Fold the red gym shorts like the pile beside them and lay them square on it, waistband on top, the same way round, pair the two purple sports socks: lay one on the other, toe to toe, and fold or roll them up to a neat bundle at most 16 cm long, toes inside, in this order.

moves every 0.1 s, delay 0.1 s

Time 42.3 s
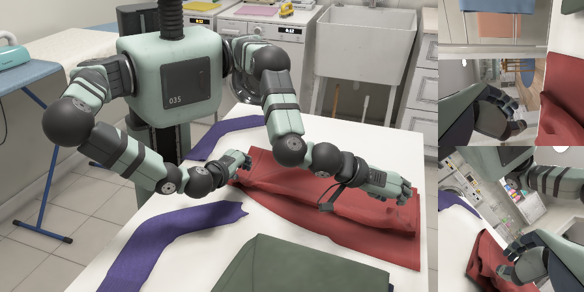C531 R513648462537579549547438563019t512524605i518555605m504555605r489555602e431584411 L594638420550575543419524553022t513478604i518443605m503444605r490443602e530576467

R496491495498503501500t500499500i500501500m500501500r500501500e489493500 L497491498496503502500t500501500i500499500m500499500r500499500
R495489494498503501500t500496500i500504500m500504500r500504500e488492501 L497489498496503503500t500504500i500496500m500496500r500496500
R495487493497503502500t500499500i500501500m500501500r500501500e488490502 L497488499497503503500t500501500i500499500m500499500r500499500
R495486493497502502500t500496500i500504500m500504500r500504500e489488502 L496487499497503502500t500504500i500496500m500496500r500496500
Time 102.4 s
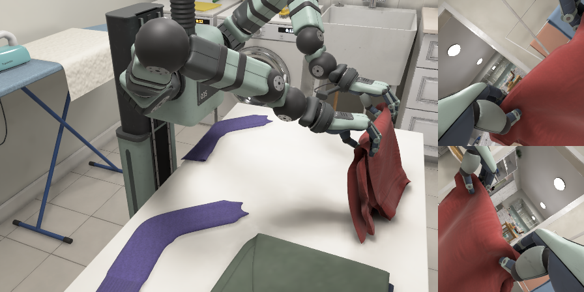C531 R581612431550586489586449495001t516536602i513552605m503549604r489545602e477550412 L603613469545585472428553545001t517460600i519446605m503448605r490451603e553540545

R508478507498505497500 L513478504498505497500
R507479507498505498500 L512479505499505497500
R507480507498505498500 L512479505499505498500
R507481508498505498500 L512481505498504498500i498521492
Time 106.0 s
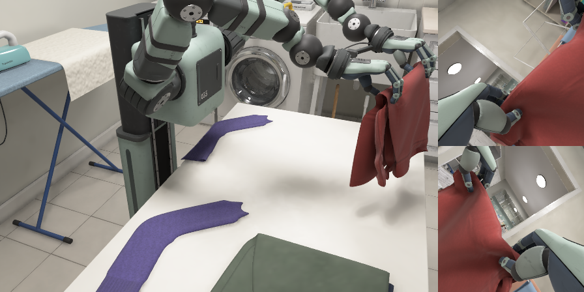C531 R591587441554580473579441482001t516536602i513552605m503549604r489545602e486535434 L620588473545578458444562554001t518461601i520446606m504448605r490451603e555539567

hold
hold
hold
hold
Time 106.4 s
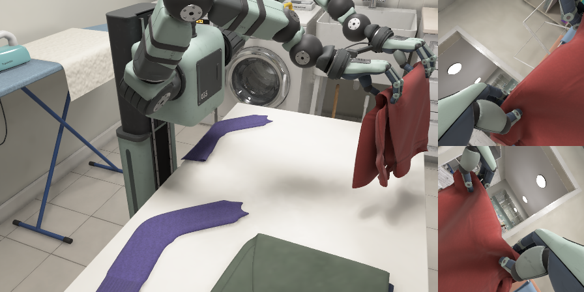C531 R591587441554580473579441482001t516536602i513552605m503549604r489545602e486535434 L620588473545578458444562554001t518461601i520446606m504448605r490451603e555539567

hold
hold
hold
hold
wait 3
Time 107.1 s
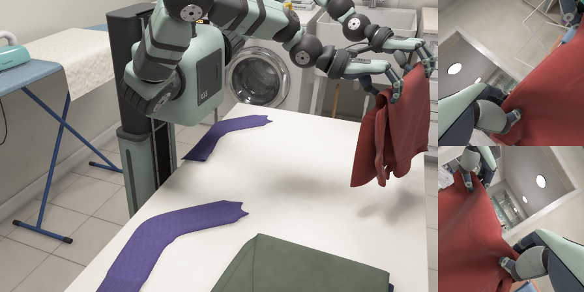C531 R591587441554580473579441482001t516536602i513552605m503549604r489545602e486535434 L620588473545578458444562554001t518461601i520446606m504448605r490451603e555539567

hold
hold
hold
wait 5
B500500495
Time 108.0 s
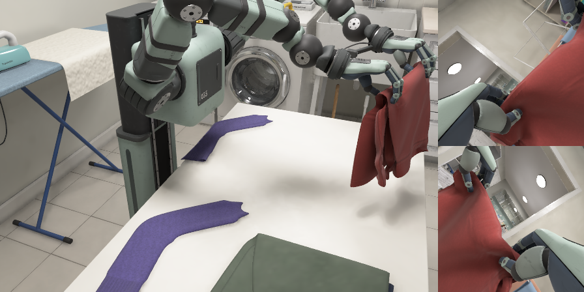C531 R591587441554580473579441482001t516536602i513552605m503549604r489545602e486535434 L620588473545578458444562554001t518461601i520446606m504448605r490451603e555539567

B500500486
B500500475
B500500466
B500500456
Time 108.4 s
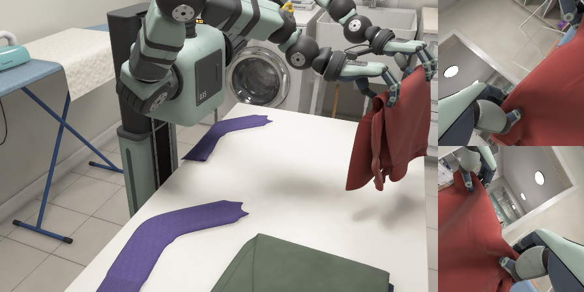C531 R585587434552580470577441477001t516536602i513552605m503549604r489545602e480535433 L617588464542578455447562558001t518461601i520446606m504448605r490451603e558539561

Lt499479488m500509496 B500500447
B500500440
B500500434
Rr500499500 B500500428
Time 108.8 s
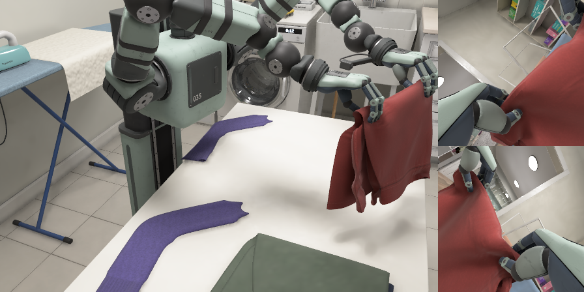C531 R571587417547580462573441466001t516536602i513552605m503548604r489545602e469535432 L606588442535578449456562565001t518461601i520446606m503449605r490451603e562539549

Lr500502499 B500500422
B500500419
B500500417
Lr500502499 B500500417
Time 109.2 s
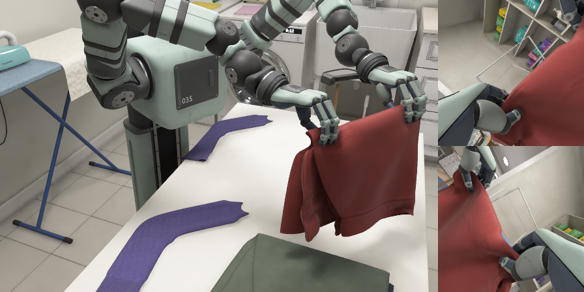C531 R540587393536580452562441449001t516536602i513552605m503548604r489545602e443535435 L580588409521578442474562574001t518461601i520446606m503449605r489452603e565539521

Li496521491 B500500418
Rt501524486 B500500419
B500500422
Rm501492496 B500500427
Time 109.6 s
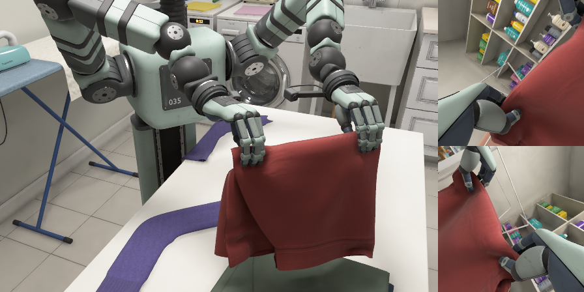C531 R511587381525580445550441437001t517536602i513552605m503548604r489545602e427535440 L554588387508578439490562578000t517460601i513447605m503450604r489453602e563539503

B500500433
B500500440
B500500447
B500500455
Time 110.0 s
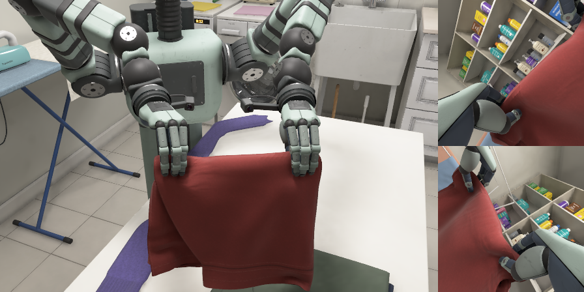C531 R480587374513580441536441428001t517536602i513551605m503548604r489544602e409535451 L523588372496578438507562578000t517460601i513447605m503450604r489453602e555539481

B500500464
B500500475
B500500485
hold
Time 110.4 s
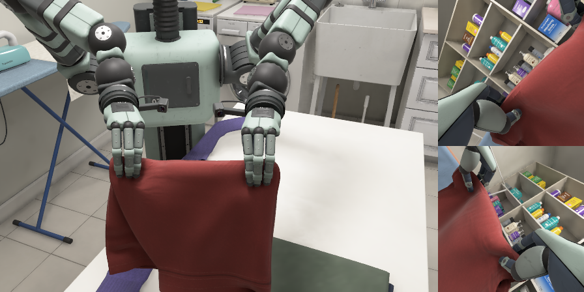C531 R468587374509580440530441425001t517537602i513551605m503548604r489544602e403535456 L510588367491578439513562577000t517460601i513447605m503450604r489453602e551539474

hold
hold
hold
hold
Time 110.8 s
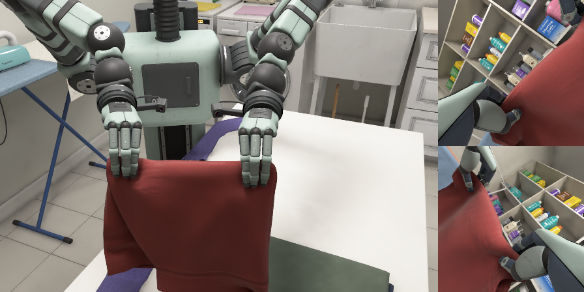C531 R468587374508580440530441425001t517537602i513551605m503548604r489544602e403535456 L511588367490578439513562577000t517460601i513447605m503450604r489453602e551539474

hold
hold
hold
hold
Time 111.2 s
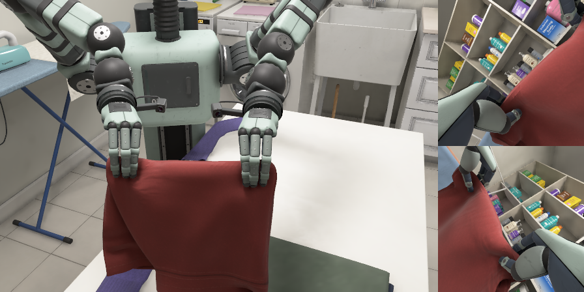C531 R468587374508580440530441425001t517537602i513551605m503548604r489544602e403535456 L511588367490578439513562577000t517460601i513447605m503450604r489453602e551539474

hold
hold
hold
hold
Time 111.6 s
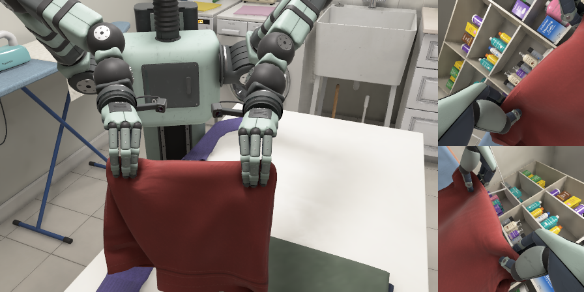C531 R468587374508580440530441425001t517537602i513551605m503548604r489544602e403535456 L511588367490578439513562577000t517460601i513447605m503450604r489453602e551539474

hold
hold
hold
hold
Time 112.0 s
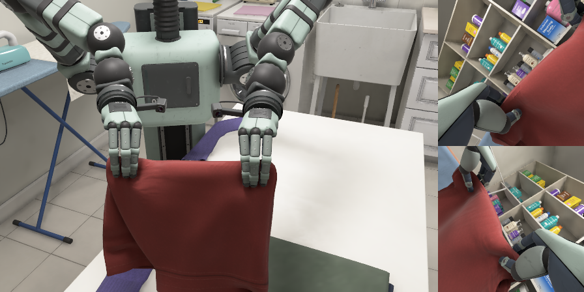C531 R468587374508580440530441425001t517537602i513551605m503548604r489544602e403535456 L511588367490578439513562577000t517460601i513447605m503450604r489453602e551539474

hold
hold
hold
hold
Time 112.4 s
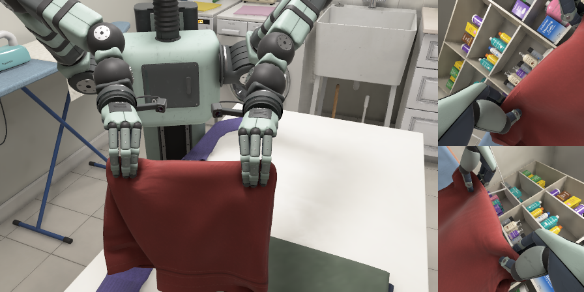C531 R468587374508580440530441425001t517537602i513551605m503548604r489544602e403535456 L510588367490578439513562577000t517460601i513447605m503450604r489453602e551539474

hold
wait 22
Re498504496
R500499502e491512488
R500500501e485520481
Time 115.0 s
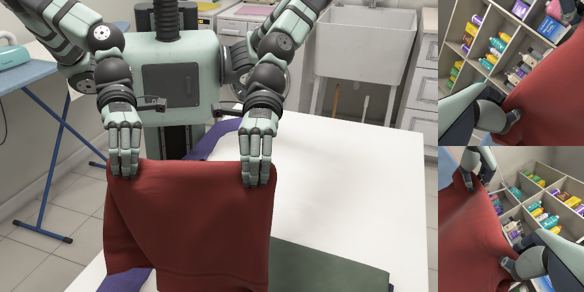C531 R468587374508580440530441425001t517537602i513551605m503548604r489544602e402535456 L511588367490578439513562577000t517460601i513447605m503450604r489453602e551539474

R500499501e483524478 L499499501
R500499501e485526479
Re487526480
R501499502499499500500e489527481
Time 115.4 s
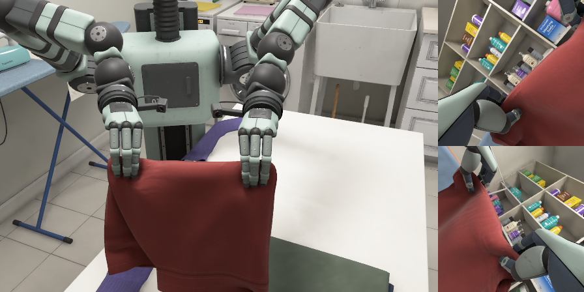C531 R468588374508580440530441425001t517537602i513551605m503548604r489544602e395547446 L510588367491578439513562577000t517460601i513447605m503450604r489453602e551539474

Re492528482
R501499502e494529482
Re497529483
R501498502e499529484
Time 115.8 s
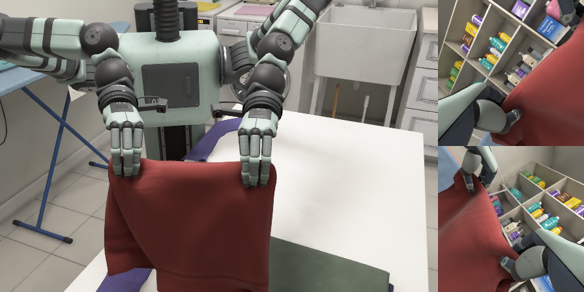C531 R468587374509580440530441425001t517536602i513551605m503548604r489544602e392558439 L510588367491578439513562577000t517460601i513447605m503450604r489453602e551539474

Re501529485
Re503529486
R503499500e505522490 L502499500r500501500
R507499498499501500500e509508494 L506499496499501500500
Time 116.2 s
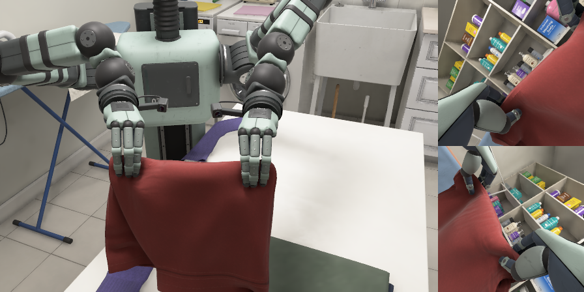C531 R467588374508580440530441425001t517536602i513551605m503548604r489544602e393569434 L510588367491578439513562577000t517460601i513447605m503450604r489453602e551539474

R510499495498502500500e512497497 L510499492498502500500
R512498494498502500500e514493499 L512499490498502501500
R513499493498502500500 L513499490498502501500
R514499493498503500500 L512499489498503500500
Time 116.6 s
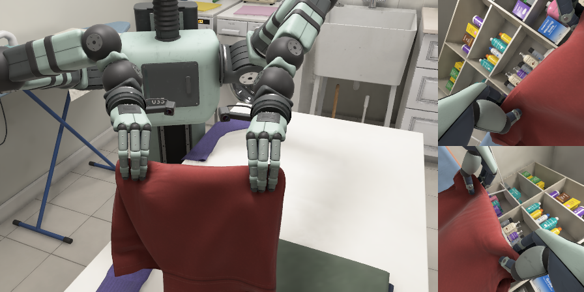C531 R472588371507579439528440426001t517537602i513551605m503548604r489544602e398567433 L515588363489577438514564576000t517460601i513447605m503450604r489453602e554542472

R514499493497503500500 L513499488498503500500
R515500492497503500500 L514500488498503501500
R516500492498503500500 L515500488497503501500
R517500492498503501500 L516500488497503500500
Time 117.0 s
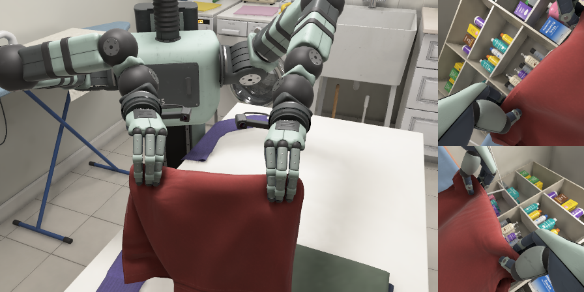C531 R477588367504577436526437426001t517537602i513551605m503548604r489544602e404567432 L519588358486576436517565574000t517460601i513447605m503450604r489454602e556545470

R517500492497503501500 L517500487497503500500m501508497
R518500492497503500500 L517500487497503501500
R518500492497503500500 L517501487497503501500
R518500492497503500500 L517501488497504501500
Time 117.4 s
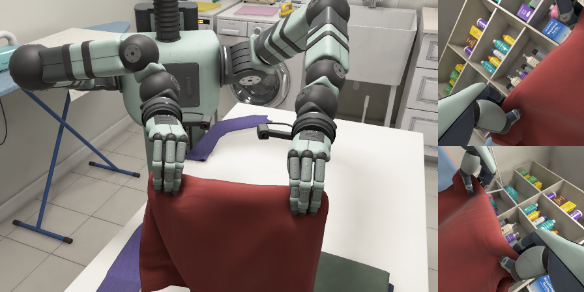C531 R486588362500575434523435427001t517537602i513551605m503548604r489544602e416566431 L528589352482573434520569570000t517460601i513447605m503450605r489454602e559552466

R518500492497503500500 L517501488498504501500
R518501493497504500500 L517501489498503500500
R518501494497503500500 L516501489497503500500
R518502494497503500500 L516502490497503501500
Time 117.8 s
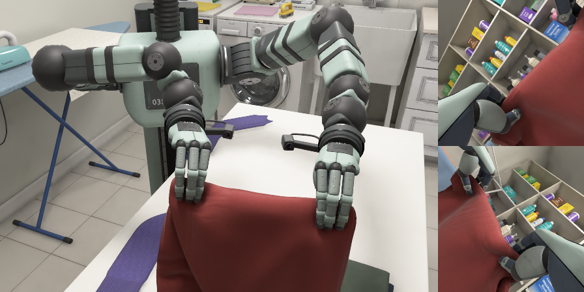C531 R493589359497573431520433428001t517537602i513551605m503548604r489544602e424567432 L534590346479571433523570567000t517460601i513447605m503450605r489454602e560557463

R517503494498503500500 L516503490498503501500
R517505495498503501500 L515504491498502501500
R516505495498502501500e522511503 L514506492498502501500
R515506495498502500500e520513502 L513506492498502501500
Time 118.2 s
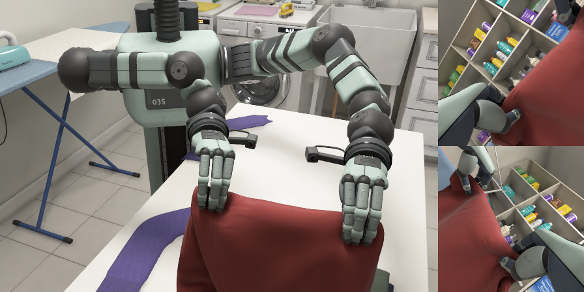C531 R502591355493570429518431430001t517537602i513551605m503548604r489544602e437570434 L542592341475568431524573564000t517460601i513447605m503450605r489454602e561567457

R513507496498502500500e520512504 L513506493498502500500
R513507497498502500500 L511506494498502500500
R512505497498502500500 L510506495499502501500
R511504498 L509505496499502501500
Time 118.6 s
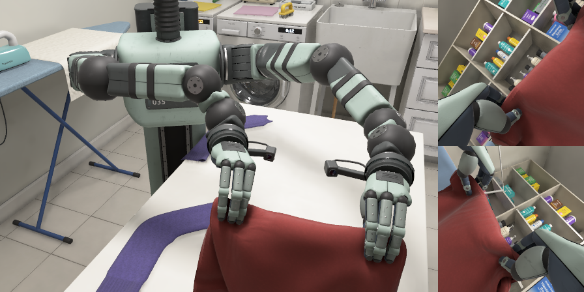C531 R508595353491569428516430431001t517537602i513551605m503548604r489544602e446574436 L548596337472567431526575561000t517460601i513447605m503450605r489454602e559578453

R507504499499501500500 L507504498
L502501501
hold
L498498504
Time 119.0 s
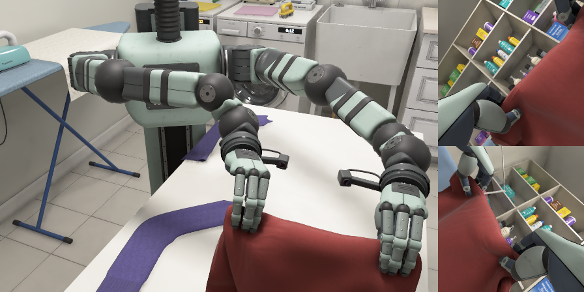C531 R511597352489568428515429431001t517537602i513551605m503548604r489544602e449575437 L551597335471566431527575561000t518460601i513447605m503450605r489454602e557583450

R498498502
hold
hold
hold
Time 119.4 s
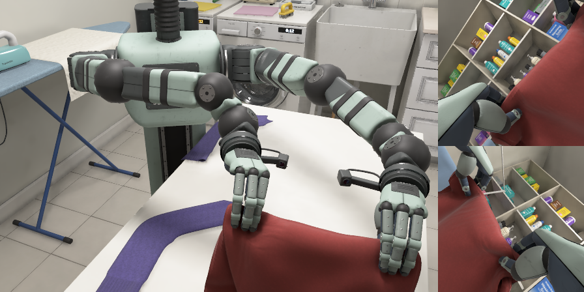C531 R511596352490568428515429431001t517537602i513551605m503548604r489544602e449575437 L551597335471566431527575561000t518460601i513447605m503450605r489454602e557584450

hold
R497498503 L496497505
L496497505
R497498502
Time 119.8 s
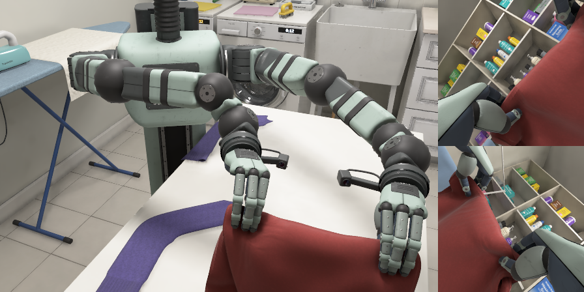C531 R511596352489568428515429431001t517537602i513551605m503548604r489544602e449575437 L551597336471566431526575561000t518460601i513447605m503450605r489454602e558582451

hold
hold
hold
hold
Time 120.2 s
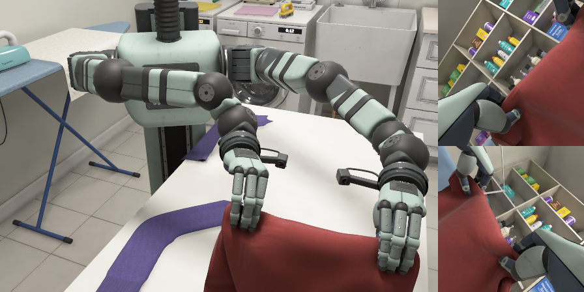C531 R510596352489568428515429431001t517537602i513551605m503548604r489544602e449575437 L551597336471566431526575561000t518460601i513447605m503450605r489454602e558582451

hold
hold
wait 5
R499503504 L498502506
R500508507500499500500 L499506508
